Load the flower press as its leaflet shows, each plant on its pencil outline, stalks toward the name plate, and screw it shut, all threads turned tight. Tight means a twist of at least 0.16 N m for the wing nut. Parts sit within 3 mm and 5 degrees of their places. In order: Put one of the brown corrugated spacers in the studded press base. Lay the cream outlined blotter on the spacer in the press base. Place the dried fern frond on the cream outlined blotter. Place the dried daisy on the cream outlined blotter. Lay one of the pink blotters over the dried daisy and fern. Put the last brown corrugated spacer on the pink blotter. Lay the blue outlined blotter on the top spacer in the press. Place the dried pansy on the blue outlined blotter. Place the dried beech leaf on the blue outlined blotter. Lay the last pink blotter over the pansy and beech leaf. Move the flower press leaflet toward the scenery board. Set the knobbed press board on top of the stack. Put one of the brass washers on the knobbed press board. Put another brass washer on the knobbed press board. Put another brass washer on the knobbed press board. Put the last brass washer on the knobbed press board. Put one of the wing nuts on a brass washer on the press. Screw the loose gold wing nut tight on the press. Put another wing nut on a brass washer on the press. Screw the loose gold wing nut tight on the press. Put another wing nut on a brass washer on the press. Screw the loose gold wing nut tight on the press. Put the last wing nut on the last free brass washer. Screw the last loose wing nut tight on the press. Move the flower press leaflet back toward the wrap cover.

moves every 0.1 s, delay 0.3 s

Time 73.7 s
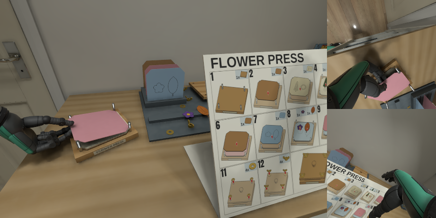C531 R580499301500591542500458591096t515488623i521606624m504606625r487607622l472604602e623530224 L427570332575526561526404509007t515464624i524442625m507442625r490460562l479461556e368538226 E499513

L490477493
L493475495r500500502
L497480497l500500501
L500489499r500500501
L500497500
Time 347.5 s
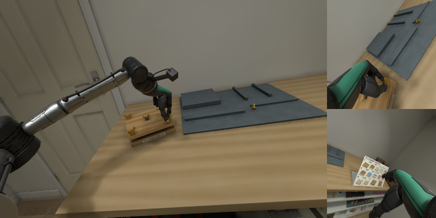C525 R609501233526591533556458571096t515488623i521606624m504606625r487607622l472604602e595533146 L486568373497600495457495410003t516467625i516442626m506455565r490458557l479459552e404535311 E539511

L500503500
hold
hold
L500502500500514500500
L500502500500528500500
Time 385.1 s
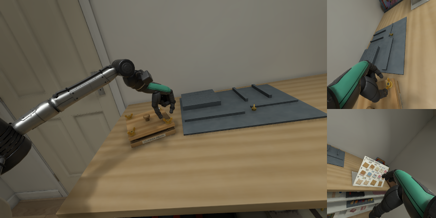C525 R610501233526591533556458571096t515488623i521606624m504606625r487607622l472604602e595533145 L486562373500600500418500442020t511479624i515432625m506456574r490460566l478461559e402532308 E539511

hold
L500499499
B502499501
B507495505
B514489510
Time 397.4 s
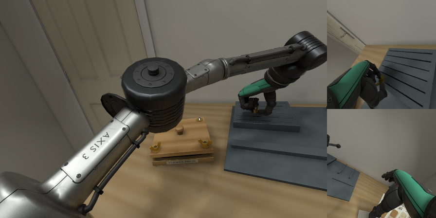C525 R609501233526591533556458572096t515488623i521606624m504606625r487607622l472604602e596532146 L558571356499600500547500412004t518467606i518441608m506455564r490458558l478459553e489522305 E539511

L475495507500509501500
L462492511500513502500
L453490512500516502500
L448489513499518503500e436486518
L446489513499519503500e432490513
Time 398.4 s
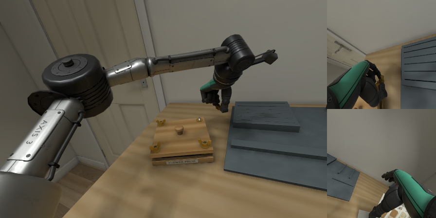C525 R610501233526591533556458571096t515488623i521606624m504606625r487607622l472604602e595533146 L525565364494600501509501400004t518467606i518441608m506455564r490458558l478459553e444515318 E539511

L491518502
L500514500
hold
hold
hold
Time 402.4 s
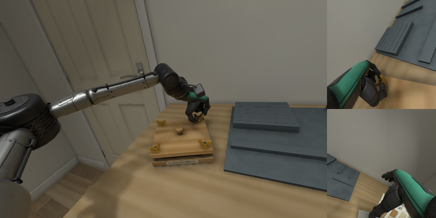C525 R610502233526591533556458571096t515488623i521606624m504606625r487607622l472604602e595533146 L514574367496600509415502447004t517467607i518441607m506455564r490458558l478459553e418527316 E539511

Lt500498499i501503499
L499499500499503500500t500499500i500501500
L499498500495517502500t500501500i500499500
L500498501490532504500t500502500i500499499
L501497501490544505500t500503501i500499499
L502495500494551507500t500504500i500498499
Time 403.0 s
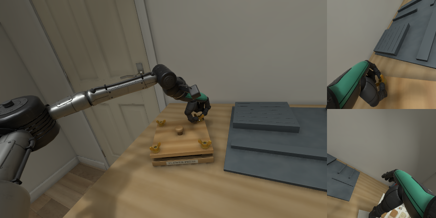C525 R610502233526591533556458571096t515488623i521606624m504606625r487607622l472604602e595533146 L514574367497600508413501450004t518467607i518440608m506455564r490458558l478459553e418528317 E539511

L502495499499554509500
L502497498503555510500
L501496498503531508500
L500492499501488506500t499500499
L498488501501453504500e476487495
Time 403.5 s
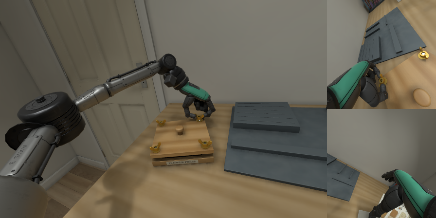C525 R610502233526591533556458571096t515488623i521606624m504606625r487607622l472604602e595533146 L514573367487599504405487527011t518471607i518436608m506455564r490458558l478459553e438530322 E539511

L497487500500439501500t499499500m500500501e468485493
L498489500500437500500m500501505r500500502l500500502e474486492
L499492500500437499500m500500506e481485492
L500496500500437500500t501500500m500500506r500503504l501502505
L499497499500437500500m500500505r500502504
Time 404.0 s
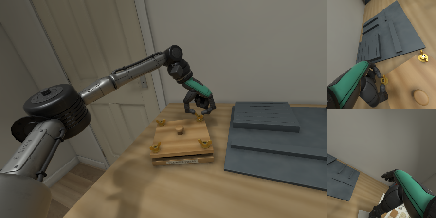C525 R609501233526591533556458571096t515488623i521606624m504606625r487607622l472604602e596533146 L513568366479598496403479485010t517471607i518436607m506455565r490458558l478459553e431524320 E539511

L499499499500437500500r500502504l501501504
L499499499500437500500l500500502e518483498
L500500499500436500500m500500501r500500502l500500502
L500500499500436501500m500500501r500500502
L500501499499436501500e538489499
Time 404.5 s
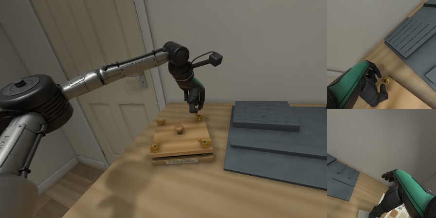C525 R609501233526591533556458571096t515488623i521606624m504606625r487607622l472604602e595532146 L513566366494598480467479408010t518471607i518436607m506456573r490460563l479461558e431517317 E539511

L500500499499437501500
L500501498499437501500
L501503497499437500500e541503499
L501508498499450500500
L501515499499473501500
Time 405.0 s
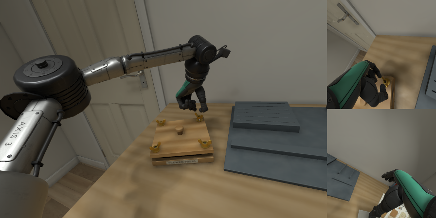C525 R610501233526591533556458571096t515488623i521606624m504606625r487607622l472604602e595533146 L514566366515598485567479428010t518471607i518436607m506456574r490460566l479461560e448513317 E539511

L500516500499504501500
L499509500500535500500
L499502501500555500500e465496501
L499499500501563500500
L500499501501563500500t499500499e461499499
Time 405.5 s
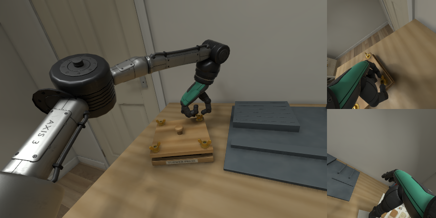C525 R609501233526591533556458571096t515488623i521606624m504606625r487607622l472604602e595532146 L514572365519598492592479466010t518471607i518436607m506456574r490460566l479461560e453515317 E539511

L500499501500563500500
L500499501500563500500t498500499i500500501
L500499500500564499500e467515500
L500499500501563499500
L500499500501563499500t498499500i499500500e482515501
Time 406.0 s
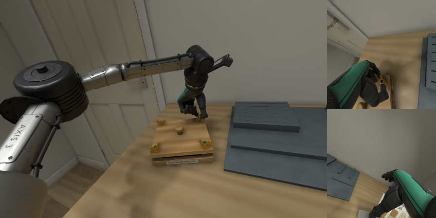C525 R610501233526591533556458571096t515488623i521606624m504606625r487607622l472604602e595533146 L514572365502598479515479403010t519471606i518436607m506456574r490460566l479461560e435517318 E539511

L500499501500563499500
L501499501500563499500
L501500501500563499500i500501499e511512506
L501500500500563499500
L501499500500564500500
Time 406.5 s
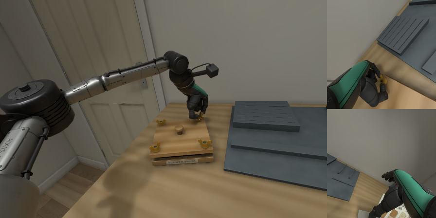C525 R609501233526591533556458571096t515488623i521606624m504606625r487607622l472604602e595533146 L513572366482598488421478442010t517471606i517434609m506456574r490460566l479461560e428524319 E539511

L501500499499564500500i500501499e538509506
L501498499499538499500t499500500i500502499
L500493500499491499500
L498489501499453500500t499500500e473489495
L498487500499439500500
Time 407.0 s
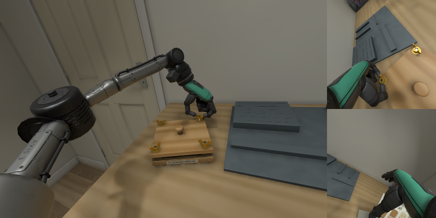C525 R609501233526591533556458571096t515488623i521606624m504606625r487607622l472604602e595533146 L514572367481598509412479542010t517470606i517435608m506456574r490460566l479461560e441528322 E539511

L499489499500437500500t501500500i500499500
L500492499500437499500
L500495499500437499500e491483493
L499498500499437499500e499483494
L499499499499437500500
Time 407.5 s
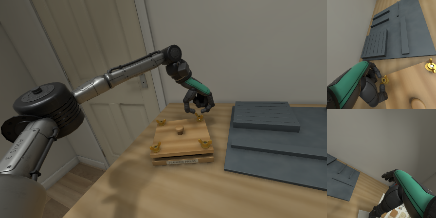C525 R609501233526591533556458571096t515488623i521606624m504606625r487607622l472604602e596533146 L513567366480598493409479465009t517470606i518436607m506456574r490460566l479461560e429523319 E539511

L499500499500437500500e518484498
L500500499500436501500
L500499499500436501500e533484498
L500501498499436501500
L500500498499437500500e540493499
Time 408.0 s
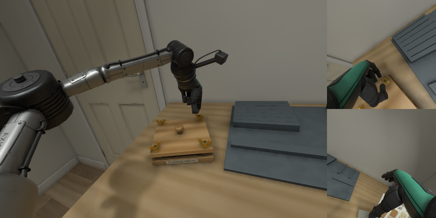C525 R609501233526591533556458571096t515488623i521606624m504606625r487607622l472604602e595532146 L513566365498598479488479403010t517470606i518435607m506456574r490460566l479461560e434515317 E539511

L500502498499437500500
L500503498499437501500e543503499
L501508498498450501500
L501515498499473500500
L500517499499491500500
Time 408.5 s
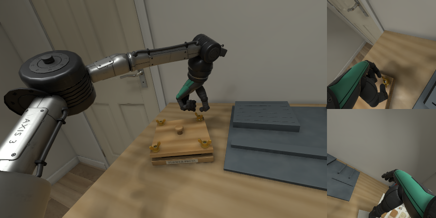C525 R609501233526591533556458571096t515488623i521606624m504606625r487607622l472604602e595532146 L514567365518598489580479444010t517470606i518435607m506456574r490460566l479461560e452512316 E539511

hold
hold
hold
hold
L500500500500524500500e486494499
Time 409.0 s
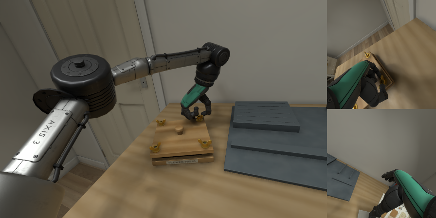C525 R610501233526591533556458571096t515488623i521606624m504606625r487607622l472604602e595533146 L514572365520598495595479476010t517470606i518435607m506456574r490460566l479461560e457515317 E539511

L499500501500549500500
L498499501501562500500
L498499501501563500500e460500501
L499499501501563500500
L500498500500563500500e462507499
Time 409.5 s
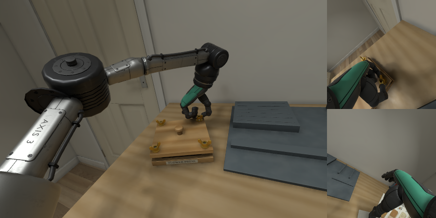C525 R610501233526591533556458571096t515488623i521606624m504606625r487607622l472604602e595533146 L514572365516598486577479439010t518471606i518435607m506456574r490460566l479461560e448514318 E539511

L500499500500563499500
L500499501500563499500t498500500i500501501e471514500
L500499501501563499500i500502500
L500499501501563499500i500502500
L500499500500563499500e496516504
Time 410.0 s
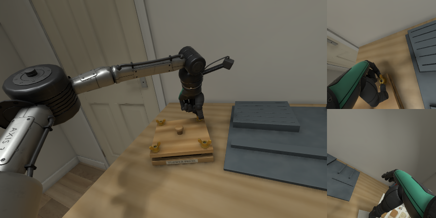C525 R609501233526591533556458571096t515488623i521606624m504606625r487607622l472604602e595532146 L513572365496598479483478404010t518471607i518434608m506456574r490460566l479461560e431518318 E539511

L501499500500563499500t499500499
L501499500500563499500
L501500500500563500500i500502499e525509507
L501500499500563500500
L501499499500556499500
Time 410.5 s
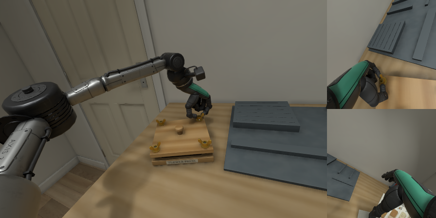C525 R609501233526591533556458571096t515488623i521606624m504606625r487607622l472604602e595532146 L513572366480598494407479470010t517471606i517435608m506456574r490460566l479461560e430525320 E539511

L500496499499516499500
L499491500500470500500i500502499e483491497
L498487501500443500500e468485494
L498487500500437500500i500499500e471484491
L498492500500437500500t501500500e476487491
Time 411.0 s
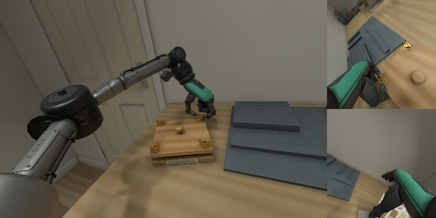C525 R609501233526591533556458571096t515488623i521606624m504606625r487607622l472604602e595532146 L514571366481598507409480536010t517471606i518436608m506456574r490460566l479461560e437527321 E539511

L500493500500437499500e484486492
L499497500500437499500e495485494
L499498499500437500500
L499499499500437500500e515482497
L500500499500436500500
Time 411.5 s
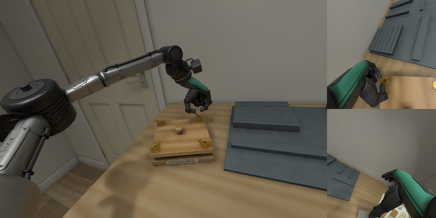C525 R609501233526591533556458571096t515488623i521606624m504606625r487607622l472604602e595533146 L513567366484598486425479438010t517471606i518435608m506456574r490460566l479461560e428519317 E539511

L500500498499436500500e530483498
L500500498499437500500
L500499499499437501500
L500501498499437501500e543495499
L501503498499436501500
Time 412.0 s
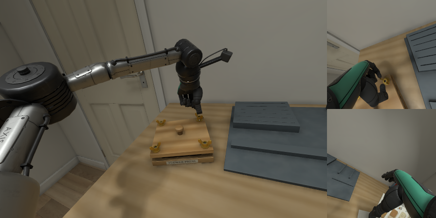C525 R610501233526591533556458571096t515488623i521606624m504606625r487607622l472604602e595533146 L514567365505598479520479404010t518471606i518435608m506456574r490460566l479461560e439512316 E539511

L501505498499440501500
L501512498499461501500
L500517499499488500500
L499513500500521500500e488498501
L499505501500546500500e474493500
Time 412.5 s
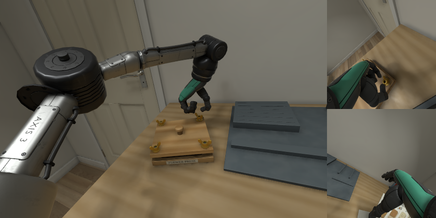C525 R609501233526591533556458571096t515488623i521606624m504606625r487607622l472604602e595533146 L514568365520598494593479470010t518471606i518435608m506456574r490460566l479461560e457513316 E539511

L499499501501560500500e463494500
L499499500500563500500
L499499501500564500500t499499500e460505501
L500499501501564500500i500501500
L500498500501564499500t498499501
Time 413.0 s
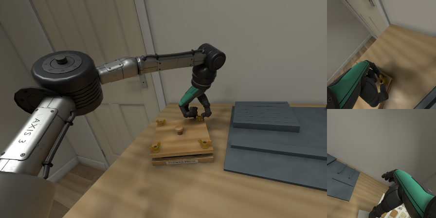C525 R610501233526591533556458571096t515488623i521606624m504606625r487607622l472604602e595533146 L514572365514598484563479425011t518471606i518435608m506456574r490460566l479461560e444513317 E539511

L500499500501564499500e471515501
L500499501500563499500
L500499501501563499500
L500499500501563499500e494517504
L501499500500564499500t499501500
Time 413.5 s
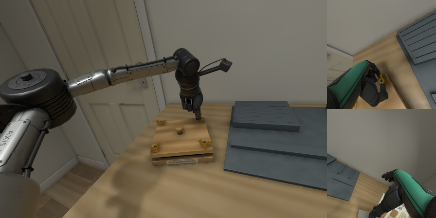C525 R609501233526591533556458571096t515488623i521606624m504606625r487607622l472604602e595533146 L514572365491598480462479410010t518470607i517435608m506456574r490460566l479461560e429519318 E539511

L501499500500564500500t499501499i500502499
L501500500500564500500e525510507
L501500499500563499500
L501499499500559499500
L500500499500539499500
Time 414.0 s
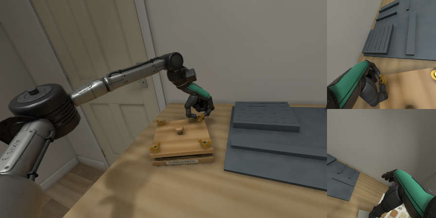C525 R610501233526591533556458571096t515488623i521606624m504606625r487607622l472604602e595533146 L513572366478598498403478491010t517471607i517435608m506456574r490460566l479461560e434526320 E539511

L500499499500517500500
hold
hold
hold
L500495500500477500500e484494498
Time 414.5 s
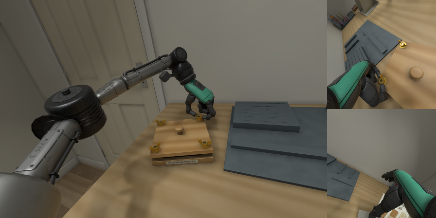C525 R610501233526591533556458571096t515488623i521606624m504606625r487607622l472604602e595533146 L514572366483598512419479554010t517471606i518435608m506456574r490460566l479461560e444528322 E539511

L499490501500454500500e469490495
L498487501500440499500t500499500e463486494
L498488500500439499500t501500500i500499500e470486492
L499491500500439499500e477484491
L500494500500439499500
